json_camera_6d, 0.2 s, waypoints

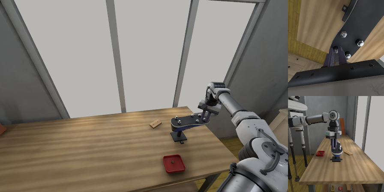R 405 150 652, 1 88 48, -76 -31 57, 15. Base. Camera 630, 0 -87 -49
{"arm": {"position": [0.405, 0.150, 0.652], "rotation": [-0.650, 0.375, -0.662, -0.760, -0.305, 0.574], "gripper": 0.015}, "base": [0.000, 0.000, 0.000]}

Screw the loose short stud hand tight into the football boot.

{"arm": {"position": [0.405, 0.150, 0.652], "rotation": [-0.886, 0.236, -0.400, -0.464, -0.427, 0.776], "gripper": 0.000}, "base": [0.000, 0.000, 0.000]}
